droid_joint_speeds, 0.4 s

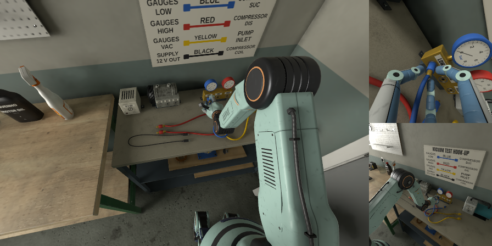R joints -8 44 115 0 -55 59, 634 96 57, 92 14 -37, 31 -83 46, 27, tips 0 -22 147, 18 10 147, -19 11 147. Torso joints 278. Base. Camera 45 214 667, 58 3 -82, 6 -100 0

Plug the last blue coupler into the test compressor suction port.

[0.00, -0.10, 0.08, 0.00, 0.02, 0.00, 0.82, 0.000, 0.003, -0.002, 0.000, 0.000, 0.000, 0.000, 0.000, 0.000, 0.000, 0.000, 0.000, 0.000]
